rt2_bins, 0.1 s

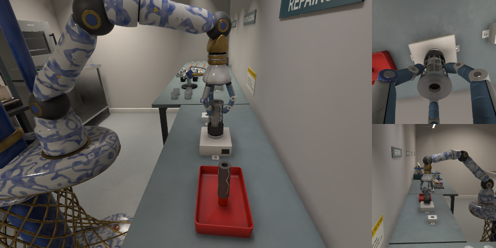R 606 -60 151, -1 0 -100, 84 55 -1, 44, tips 0 -29 146, 27 14 146, -27 15 146. Camera 436 -636 388, 10 89 -44, 99 -14 -5

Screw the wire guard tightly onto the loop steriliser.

0 128 128 128 128 128 82 202 128 128 128 128 128 128 128 128 128
